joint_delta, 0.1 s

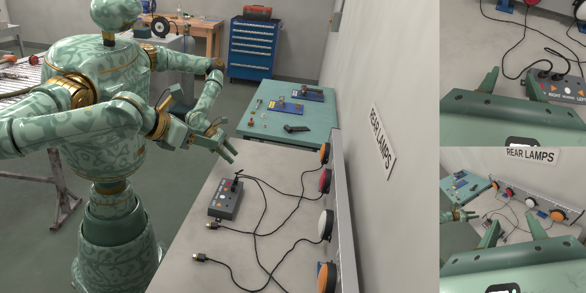R joints -10 94 30 118 -71 47 -41, 485 -302 425, 62 64 -46, 74 -67 7, 56. L joints 88 39 -125 125 33 -90 -40, 475 163 106, 77 -2 -64, -4 -100 -1, 56. Torso joints 341. Base. Camera 670 -962 792, -19 85 -49, 97 25 6

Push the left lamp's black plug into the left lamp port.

R435469473511628352425500 L535604497511471626386500 T501 B500500500
